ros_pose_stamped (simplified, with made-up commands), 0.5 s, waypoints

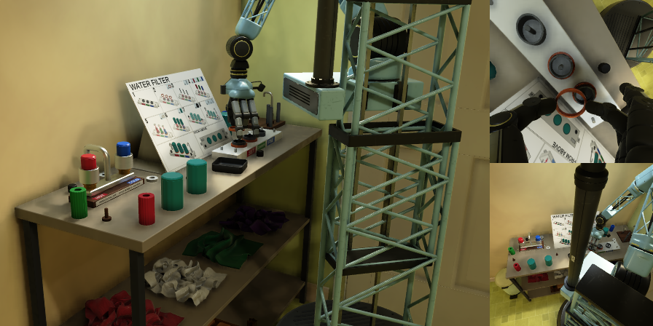R 439 304 940, -2 0 -100, -99 -13 2, 47, tips 0 -37 159, 30 95 176, 0 34 161, -30 95 176. Camera -1373 762 1400, 92 -25 -30, -25 -97 3
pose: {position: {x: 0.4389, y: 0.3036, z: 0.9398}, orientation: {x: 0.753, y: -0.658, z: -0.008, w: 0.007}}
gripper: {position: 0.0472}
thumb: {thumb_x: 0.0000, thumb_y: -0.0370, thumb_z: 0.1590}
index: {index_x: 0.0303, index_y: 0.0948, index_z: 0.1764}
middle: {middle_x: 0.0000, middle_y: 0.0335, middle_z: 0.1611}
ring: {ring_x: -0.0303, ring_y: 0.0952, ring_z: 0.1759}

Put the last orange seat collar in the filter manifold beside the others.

pose: {position: {x: 0.5155, y: 0.2154, z: 0.9390}, orientation: {x: 0.833, y: -0.553, z: -0.003, w: 0.005}}
gripper: {position: 0.0321}
thumb: {thumb_x: 0.0000, thumb_y: -0.0305, thumb_z: 0.1564}
index: {index_x: 0.0303, index_y: 0.0947, index_z: 0.1765}
middle: {middle_x: 0.0000, middle_y: 0.0239, middle_z: 0.1575}
ring: {ring_x: -0.0303, ring_y: 0.0953, ring_z: 0.1759}
